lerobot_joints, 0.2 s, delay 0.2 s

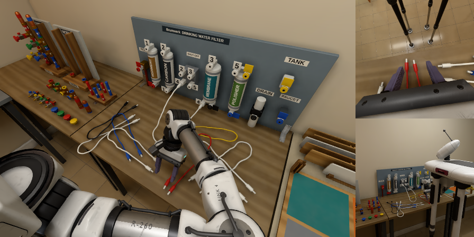R joints 74 93 -99 128 109 -98 -129, 507 -78 76, -47 -2 -88, -4 100 0, 58. Torso joints 658. Base. Camera 294 -296 684, 57 39 -72, 54 -84 -4
{"j1.pos": 74.3, "j2.pos": 93.5, "j3.pos": -99.2, "j4.pos": 127.7, "j5.pos": 108.6, "j6.pos": -98.4, "j7.pos": -129.4, "grip.pos": 53, "t1.pos": 657.8, "forward.pos": 0.0, "left.pos": 0.0, "turn_left.pos": 0.0}

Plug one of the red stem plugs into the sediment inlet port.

{"j1.pos": 73.0, "j2.pos": 90.7, "j3.pos": -103.1, "j4.pos": 125.7, "j5.pos": 103.9, "j6.pos": -97.2, "j7.pos": -130.7, "grip.pos": 23, "t1.pos": 657.9, "forward.pos": 0.0, "left.pos": 0.0, "turn_left.pos": 0.0}
